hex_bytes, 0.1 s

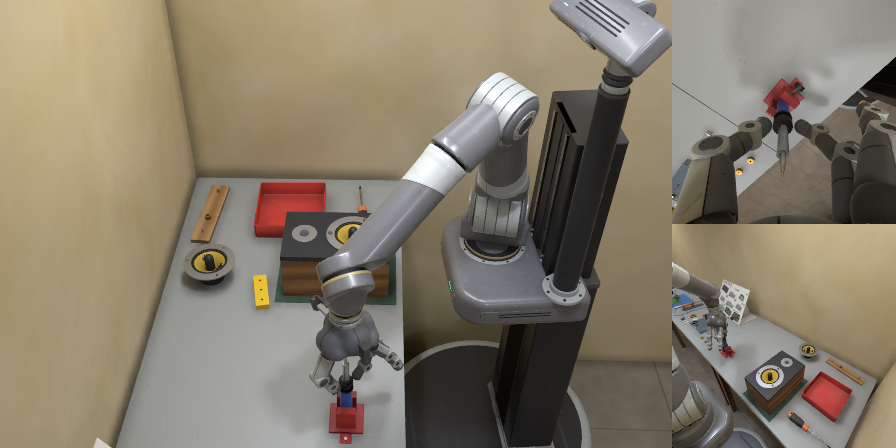R -3 1193 908, 0 100 0, 82 0 57, 30, tips 0 -29 175, 30 102 173, 0 25 177, -30 101 174. Base. Camera 1331, -1 66 75, 100 2 0

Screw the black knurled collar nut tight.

800800800800800800BF480080080080082B7D48008008008008227E1800800800
